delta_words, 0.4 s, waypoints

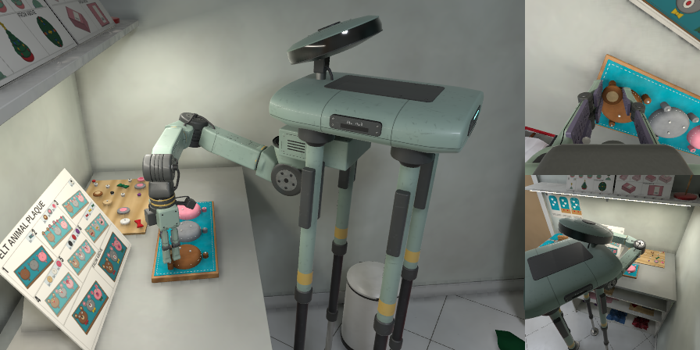R -248 675 947, 1 100 0, -51 0 86, 32. Base. Camera 752, 0 43 90, 100 -1 0

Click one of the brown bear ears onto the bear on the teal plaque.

R left 1 down 17 tipaway 0 close 9 B500500500
